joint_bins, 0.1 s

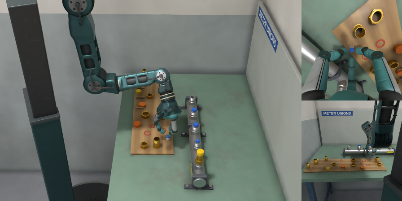R joints 20 -2 102 -36 -84 -115, 356 -169 886, 0 0 -100, -6 100 0, 24, tips 0 -20 152, 18 10 153, -18 10 152. Torso joints 811. Base. Camera -158 -1288 1960, 29 75 -60, 93 -36 0

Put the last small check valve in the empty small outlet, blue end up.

127 128 124 127 131 131 41 128 128 128 128 128 128 128 128 128 128 128 128 128
